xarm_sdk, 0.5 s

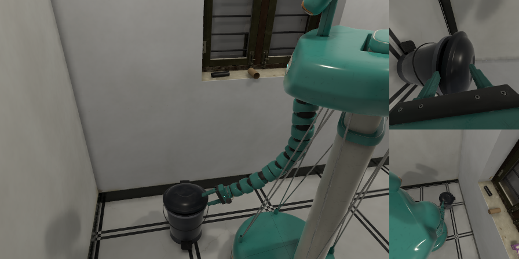R 458 70 341, 75 51 -43, 35 24 90, 70. Camera -69 1003 1457, 47 -71 -52, -83 -56 1
arm.set_servo_cartesian([457.6, 69.8, 341.5, 115.5, 0.1, 124.2])
arm.set_gripper_position(543)

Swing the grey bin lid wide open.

arm.set_servo_cartesian([475.9, 62.7, 377.1, 118.6, -8.6, 121.0])
arm.set_gripper_position(541)
